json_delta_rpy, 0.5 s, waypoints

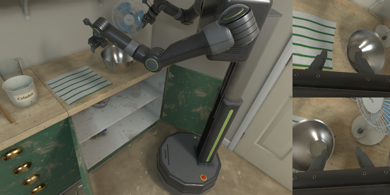R 453 -414 1132, 55 -20 -81, -40 -92 -4, 66. L 676 -104 1122, 28 -58 -76, -63 -71 31, 66. Camera 409 868 1598, -2 -76 -65, -100 -2 5

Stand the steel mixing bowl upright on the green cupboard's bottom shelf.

{"right": {"position": {"x": 30.0, "y": 47.8, "z": 35.9}, "rotation": {"roll": 10.8, "pitch": -11.4, "yaw": -20.6}}, "left": {"position": {"x": -6.1, "y": -87.4, "z": 48.1}, "rotation": {"roll": -6.5, "pitch": -8.3, "yaw": -6.3}}}
